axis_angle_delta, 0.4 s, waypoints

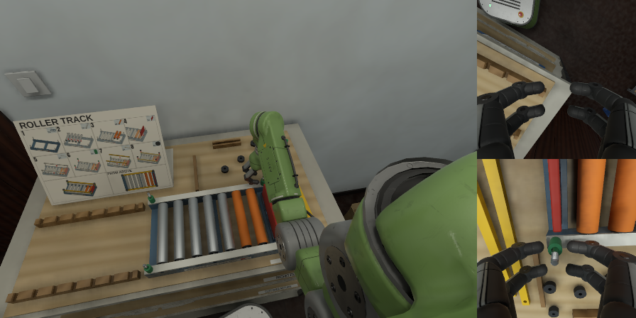R 476 -308 943, -3 -1 -100, 30 95 -2, 29, tips 18 -24 131, 18 22 131, -18 20 130, -18 -21 131. L 382 504 1030, 0 0 -100, -23 97 0, 32, tips 19 24 131, 18 -23 131, -18 -24 131, -18 24 130. Base. Head -26 52. Camera 101 -32 1644, 55 -27 -79, -44 -90 0

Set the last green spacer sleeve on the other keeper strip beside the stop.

right position: 0.0 0.0 0.3; gripper: 3.2; thumb: 0.0 0.0 -0.1; index: 0.0 0.3 0.0; middle: 0.0 0.3 0.1; ring: 0.0 -0.3 0.1
left position: 0.0 0.0 0.0; gripper: 3.2; thumb: 0.0 0.0 0.0; index: 0.0 0.0 0.0; middle: 0.0 0.0 0.0; ring: 0.0 0.0 0.0
base: 0.0 0.0 0.0
head: 0.2 0.0
